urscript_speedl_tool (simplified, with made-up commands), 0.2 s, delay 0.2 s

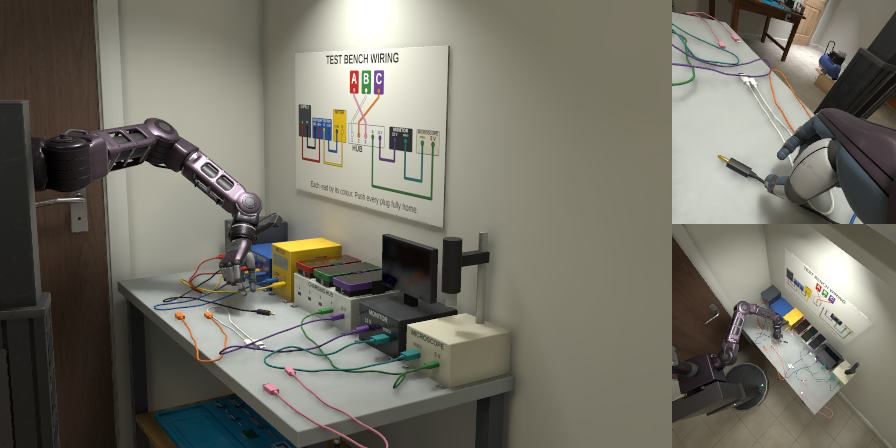R -195 469 1666, 27 95 -14, -47 0 -88, 10, tips 13 23 104, 13 56 105, 6 36 62, -8 34 55, -18 33 51. Base. Camera 523, 0 19 98, 100 0 0

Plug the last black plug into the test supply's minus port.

speedl(in_tool([0.051, 0.002, 0.087, 0.01, 0.00, -0.04]), a=5)
rq_move(225)
set_thumb([0.000, 0.000, 0.000])
set_index([0.000, 0.000, 0.000])
set_middle([0.000, 0.000, 0.000])
set_ring([0.000, 0.000, 0.000])
set_little([0.000, 0.000, 0.000])
set_base([0.000, 0.000, 0.00])
